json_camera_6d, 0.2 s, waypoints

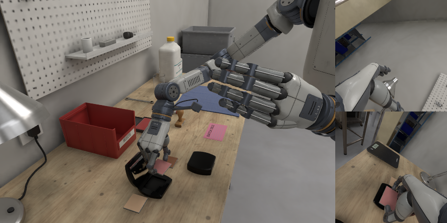R -22 163 705, 8 90 43, -48 42 -77, 30, tips 16 16 113, 16 77 114, 6 45 63, -10 43 56, -22 42 51. L 97 -58 369, -85 -33 40, 43 0 90, 96, tips 15 12 123, 21 -106 124, 4 -106 125, -13 -107 122, -28 -104 102. Camera 528, -2 -89 -45
{"right": {"position": [-0.022, 0.163, 0.705], "rotation": [0.876, 0.142, -0.461, -0.476, 0.416, -0.775], "gripper": 0.030, "thumb": [0.016, 0.016, 0.113], "index": [0.016, 0.077, 0.114], "middle": [0.006, 0.045, 0.063], "ring": [-0.010, 0.043, 0.056], "little": [-0.022, 0.042, 0.051]}, "left": {"position": [0.097, -0.058, 0.369], "rotation": [0.304, -0.942, -0.139, 0.428, 0.005, 0.904], "gripper": 0.096, "thumb": [0.015, 0.012, 0.123], "index": [0.021, -0.106, 0.124], "middle": [0.004, -0.106, 0.125], "ring": [-0.013, -0.107, 0.122], "little": [-0.028, -0.104, 0.102]}}

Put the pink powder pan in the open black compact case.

{"right": {"position": [-0.029, 0.195, 0.706], "rotation": [0.896, 0.123, -0.426, -0.436, 0.421, -0.796], "gripper": 0.014, "thumb": [0.016, 0.026, 0.110], "index": [0.017, 0.067, 0.111], "middle": [0.006, 0.045, 0.063], "ring": [-0.010, 0.042, 0.057], "little": [-0.022, 0.041, 0.052]}, "left": {"position": [0.098, -0.058, 0.369], "rotation": [0.305, -0.942, -0.138, 0.428, 0.006, 0.904], "gripper": 0.096, "thumb": [0.015, 0.012, 0.123], "index": [0.021, -0.106, 0.124], "middle": [0.004, -0.106, 0.125], "ring": [-0.013, -0.107, 0.122], "little": [-0.028, -0.104, 0.102]}}
